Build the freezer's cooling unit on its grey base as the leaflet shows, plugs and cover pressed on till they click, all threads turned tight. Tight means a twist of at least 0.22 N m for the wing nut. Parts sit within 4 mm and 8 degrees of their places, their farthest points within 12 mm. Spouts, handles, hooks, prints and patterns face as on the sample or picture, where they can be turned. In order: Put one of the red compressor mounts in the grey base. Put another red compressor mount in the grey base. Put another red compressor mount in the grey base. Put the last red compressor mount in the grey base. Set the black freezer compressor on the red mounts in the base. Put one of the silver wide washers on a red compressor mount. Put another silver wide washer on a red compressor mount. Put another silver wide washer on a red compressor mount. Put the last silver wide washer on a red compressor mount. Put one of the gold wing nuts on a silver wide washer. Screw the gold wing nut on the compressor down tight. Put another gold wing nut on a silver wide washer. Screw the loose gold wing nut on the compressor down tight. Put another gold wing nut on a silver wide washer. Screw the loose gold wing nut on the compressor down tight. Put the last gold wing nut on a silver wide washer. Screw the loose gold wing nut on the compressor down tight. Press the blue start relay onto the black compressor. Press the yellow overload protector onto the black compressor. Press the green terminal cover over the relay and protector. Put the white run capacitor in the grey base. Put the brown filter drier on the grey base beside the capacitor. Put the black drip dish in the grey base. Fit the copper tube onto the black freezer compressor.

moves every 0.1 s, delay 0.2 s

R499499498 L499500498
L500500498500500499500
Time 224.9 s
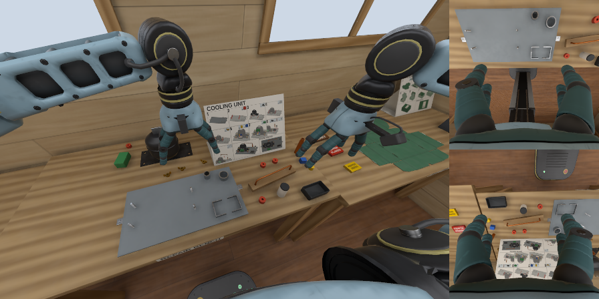C546 R565569316500600500404500471112t519434631i519566631m481566631r481434631e617527261 L477567316500600500596500528112t519566631i519434631m481434631r481566631e414523273

L502500496498500496500
L507501492496500490500
L514501486493500482500e486510498
L520499480489500473500e479514495
L525493476486498464500e473520493
L528483473483496456500e467526489
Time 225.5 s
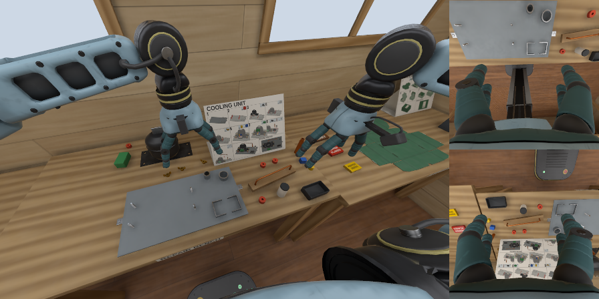C546 R565569316500600500404500471112t519434631i519566631m481566631r481434631e617527261 L480568314509599496596492528112t519566631i519434631m481434631r481566631e412526273

L527469473480492450500e462532485
L522453478477487444500e459535479
L511437487474480440500e456537471
L495425501471473437500e455540463
L473421518467466437500e455542454
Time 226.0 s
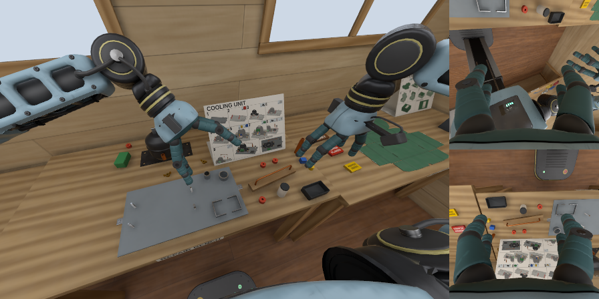C546 R565569316500600500404500471112t519434631i519566631m481566631r481434631e617527261 L493556303573565477567442546112t519566631i519434631m481434631r481566631e395538265

L448426535463460439500e458542447
L423444550457454443500e463539439
L402471558451450449500e468532431
L389506558445448456500e474523425
L384544547439449464500e481512422
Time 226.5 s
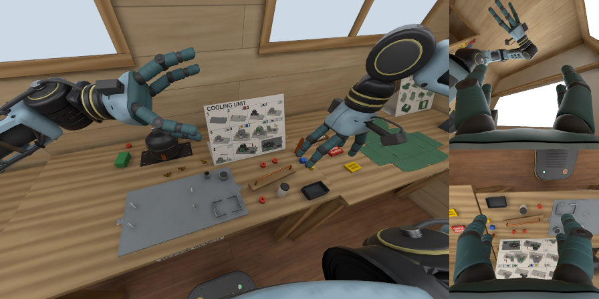C546 R565569316500600500404500471112t519434631i519566631m481566631r481434631e618527261 L482526313599487510484450585112t519566631i519434631m481434631r481566631e380551249

L390581527433453472500
R501500499 L401610499428457480500
L411627467426461492500
L415627435427466508500e511466426
L419609412432476522500e517460435
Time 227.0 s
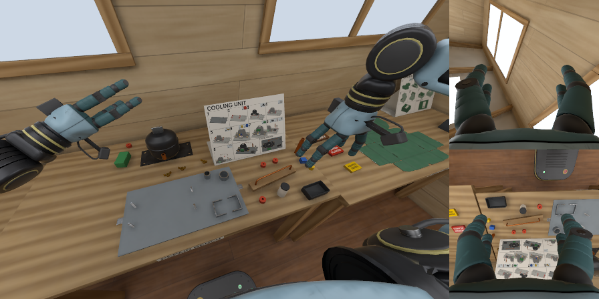C546 R565569316500600500404500471112t519434631i519566631m481566631r481434631e618527262 L431550331546501589423550539112t519566631i519434631m481434631r481566631e373554210

L426577402439487529500
L435544403447494527500
L446517410453498520500
L458500417459500514500e516483476
L470490423463502508500e513489481
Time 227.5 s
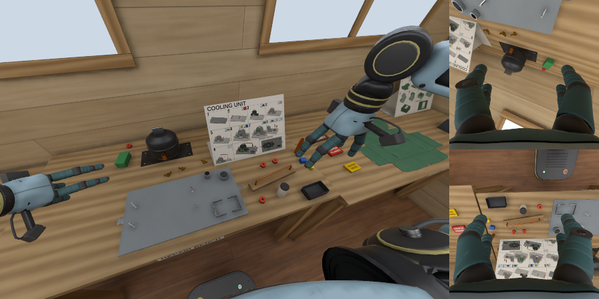C546 R565570316500600500404500471112t519434631i519566631m481566631r481434631e618527262 L400588300509576565408531476112t519566631i519434631m481434631r481566631e379541190

L480484429468503504500e512492484
L487482436472503501500e510494487
L493482446477504500500e509494489
L496484456482503499500e507497492
L499487467486503499500
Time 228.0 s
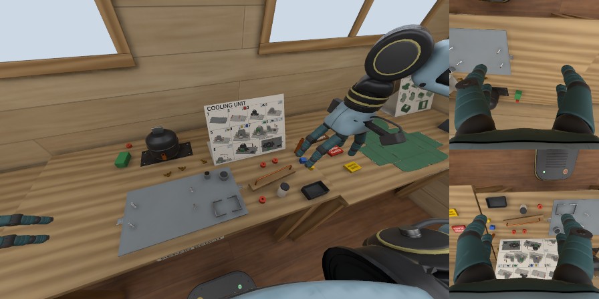C546 R565569316500600500404500471112t519434631i519566631m481566631r481434631e618527262 L386586267498598520405504469112t519566631i519434631m481434631r481566631e386535180

L500491478491502499500
L500495488
L500498495497500499500
hold
hold
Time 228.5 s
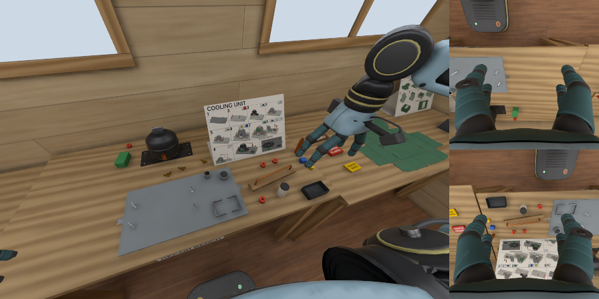C546 R565569316500600500404500471112t519434631i519566631m481566631r481434631e618527262 L385581253500600501404500472112t519566631i519434631m481434631r481566631e389534177

hold
Re502506503
Re505522512
Re507538521
Re506545525
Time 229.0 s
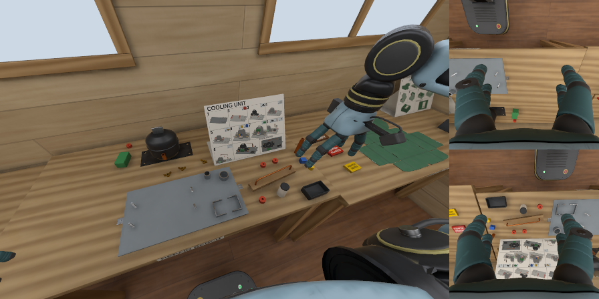C546 R565569316500600500404500471112t519434631i519566631m481566631r481434631e618527262 L385581253500600500404500472112t519566631i519434631m481434631r481566631e389534177

Re503541524
Re500531519
Re500521513
R500500498e500514509
Re500509506
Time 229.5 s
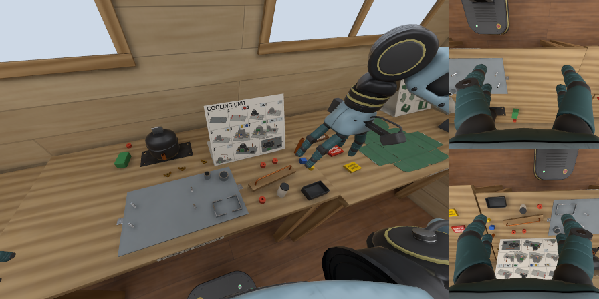C546 R565569316500600500404500471112t519434631i519566631m481566631r481434631e620544272 L385581253500600500404500472112t519566631i519434631m481434631r481566631e388534177

R500502501t500511500i500490500m500490500r500510500
R499508507t500512500i500488500m500488500r500512500
R497518516t500511500i500489500m500489500r500511500
R493531527t500511499i500490499m500490499r500510499
R489543537t500511500i500489500m500489500r500511500e491517523
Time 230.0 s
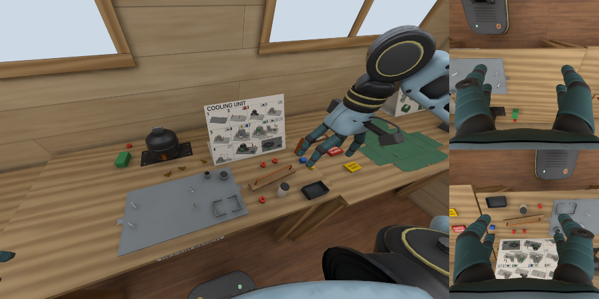C546 R565570317500600500404500471100t519443632i519559632m481559632r481441632e619547274 L385580253500600500404500472112t519566631i519434631m481434631r481566631e388534177

R487551545t500511500i500489500m500489500r500511500e488520529
R486555549t500512500i500489500m500489500r500512500e484521531
R486556550t500512500i500489500m500489500r500511500
R485556550t500512500i500489500m500489500r500511500
R485556549502499500500t500505500i500489500m500489500r500511500
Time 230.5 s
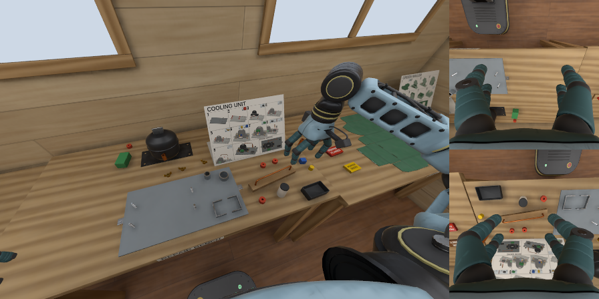C546 R561588332500600499404499471068t519459631i519543631m481543631r481457631e615555284 L385581253500600500404500472112t519566631i519434631m481434631r481566631e389534177

R485556549t500504500i500495500m500495500r500505500
R486557549i500495500m500495500r500505500
R486556549t500508498i500491498m500491498r500509498
R486555548t500501500i500497500m500497500r500502500
R487550544
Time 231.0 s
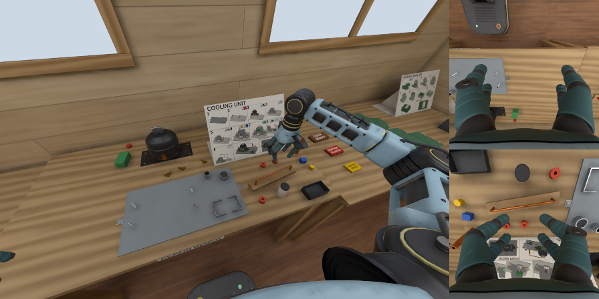C546 R554611354500600499405499470046t519470631i519532631m481532631r481469631e604566297 L385580253500600500404500472112t519566631i519434631m481434631r481566631e389534177

R489543537
R492533528
R495522519i500501500m500501500
R498513512
hold
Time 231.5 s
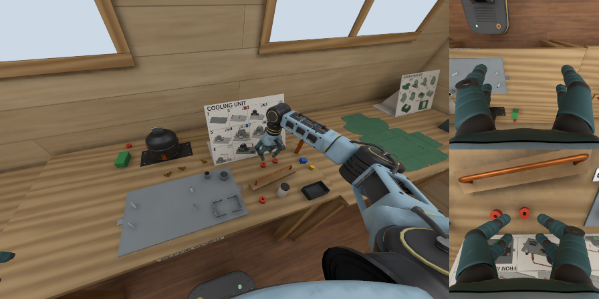C546 R549632372500600499405500470041t519471631i519528631m481528631r481471631e588574306 L385580253500600500404500472112t519566631i519434631m481434631r481566631e389534177

hold
hold
hold
hold
hold
hold
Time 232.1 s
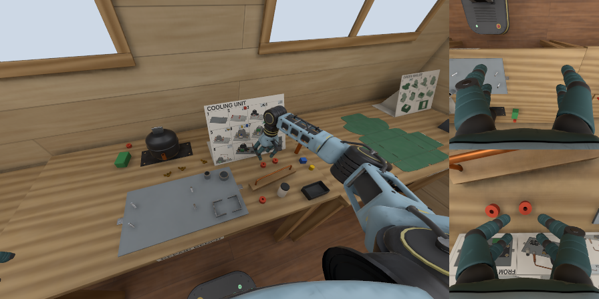C546 R548635375500600500405500470042t519471631i519529631m481529631r481471631e585576307 L385580253500600500404500472112t519566631i519434631m481434631r481566631e389534177

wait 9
R500508498
R499517498
R499526498
R500529499
R500527499
R500521499500500500500t500506500i500494500m500494500r500507500
R500513499t500503499i500497499m500497499r500503499
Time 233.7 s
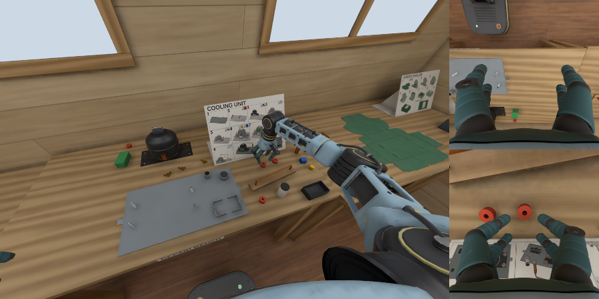C546 R548643375500600500405500470042t519471631i519529631m481529631r481471631e583578307 L385580253500600500404500472112t519566631i519434631m481434631r481566631e389534177

R500506499t500506499i500490498m500490498r500510498
R500502499t500505500i500495500m500495500r500506500
R501501499r500504500
Rt500504501i500497501m500497501r500503501
Rt500505500i500496500m500496500r500504500
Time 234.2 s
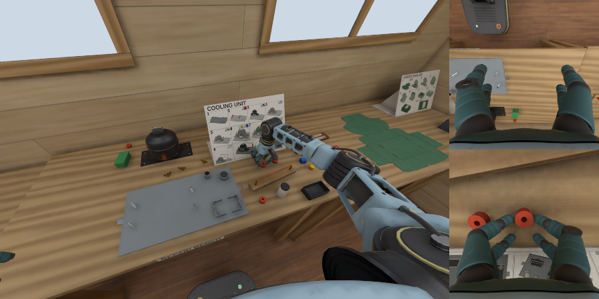C546 R548649375500600500405500470029t519477631i519522630m481522630r481479630e582580307 L385580253500600500404500472112t519566631i519434631m481434631r481566631e389534177

Rt500503499i500495499m500495499r500504499
Rt500507497i500488496m500489496r500511496
Rt500511495i500481492m500483493r500517493
R501498499t500512495i500480492m500485493r500516493
R501491499t500513496i500480492m500489496
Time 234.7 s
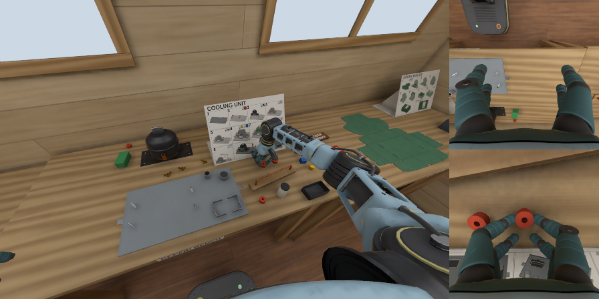C546 R548649375500600500405500470022t519481631i519520631m481516630r481485630e582580307 L385580253500600500404500472112t519566631i519434631m481434631r481566631e389534177

R498482498r500506497
R486474490t500512496i500480492m500494498r500506498
R471471479
R456476467
R445484459
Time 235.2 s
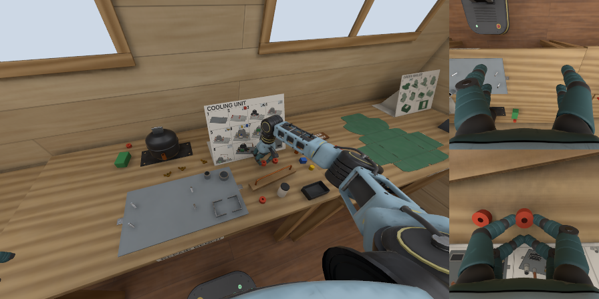C546 R545643373500600500405500470020t519482630i519519631m481506627r481494627e584579307 L385580253500600500404500472112t519566631i519434631m481434631r481566631e389534177

R438491454499499500500
R435494453
R434495452
R434496452
R435496452
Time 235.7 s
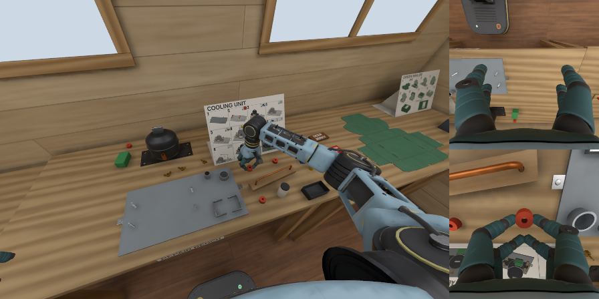C546 R524637358500600501405501470020t519482630i519519631m481506627r481494627e581581307 L385580253500600500404500472112t519566631i519434631m481434631r481566631e389534177

R436495453
R436495453
R436495453500499500500
R437495454
R440495456
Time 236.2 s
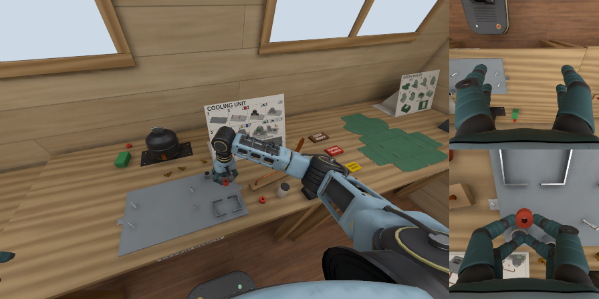C546 R496635338501600500405501470020t519482630i519519631m481506627r481494627e567586309 L385581253500600500404500472112t519566631i519434631m481434631r481566631e389534177

R448496462499499501500e456501497
R459499469
R474504480
R487508489
R496508495
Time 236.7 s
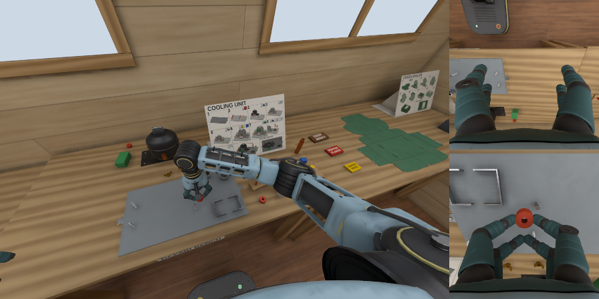C546 R471634320501600500405501468020t519482630i519519631m481506627r481494627e545589308 L385581253500600500404500472112t519566631i519434631m481434631r481566631e389534177

hold
hold
hold
hold
hold
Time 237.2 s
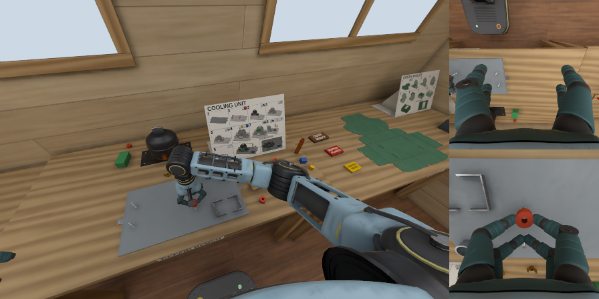C546 R468636318500600499405500468020t519482630i519519631m481506627r481494627e544589307 L385581253500600500404500472112t519566631i519434631m481434631r481566631e389534177

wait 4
R502500499
R502501498
hold
R501502499
R501502500
hold
R501501500
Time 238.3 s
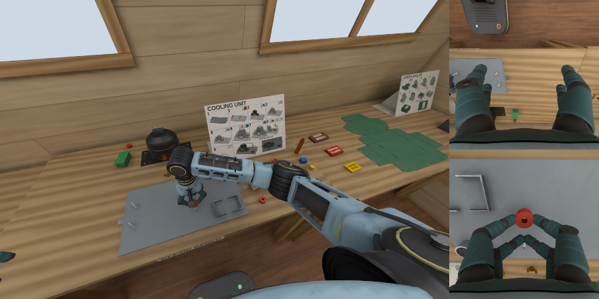C546 R468637318500600499405500468020t519482630i519519631m481506627r481494627e544590307 L385581253500600500404500472112t519566631i519434631m481434631r481566631e389534177

R501502500
R501502500
R501502500
R501502500
R501503499
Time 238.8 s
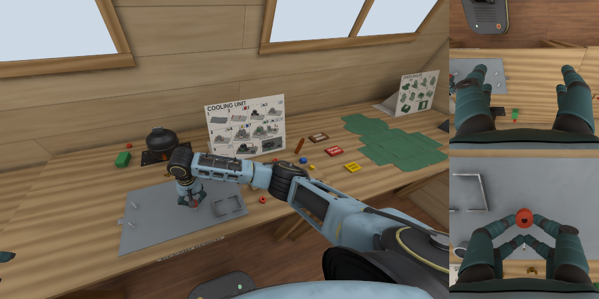C546 R468638318500600499405500468020t519482630i519519631m481506627r481494627e544590307 L385581253500600500404500472112t519566631i519434631m481434631r481566631e389534177

R501503499
R501504499
R502505499
R502506499
R501506499
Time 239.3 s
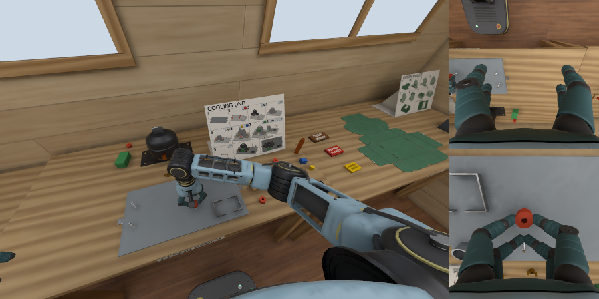C546 R468639318500600499405500468020t519482630i519519631m481506627r481494627e544590306 L385581253500600500404500472112t519566631i519434631m481434631r481566631e389534177

R501506500
R501506500
R501507499
R501507499
R501507499
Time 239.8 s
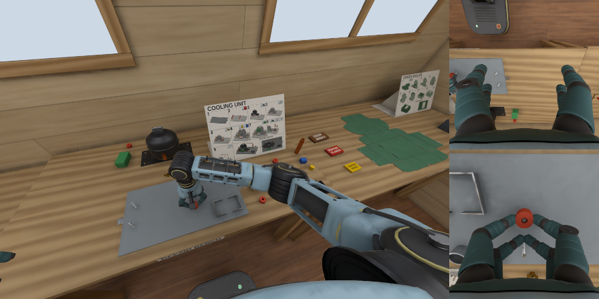C546 R468643318500600499405500468020t519482630i519519631m481506627r481494627e544591306 L385581253500600500404500472112t519566631i519434631m481434631r481566631e389534177

R501506500
R501506499
R501506499
R502506499
R502505499
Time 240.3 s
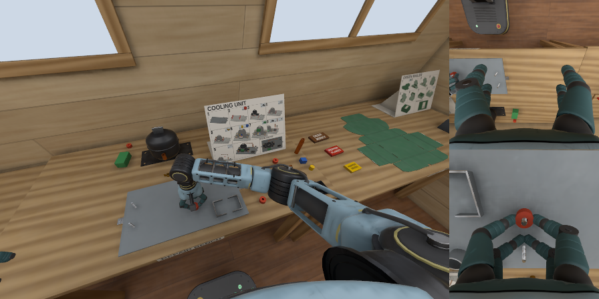C546 R468645318500600499405500468020t519482630i519519631m481506627r481494627e544592305 L385581253500600500404500472112t519566631i519434631m481434631r481566631e389534177

hold
R501501500
R501500500
hold
hold
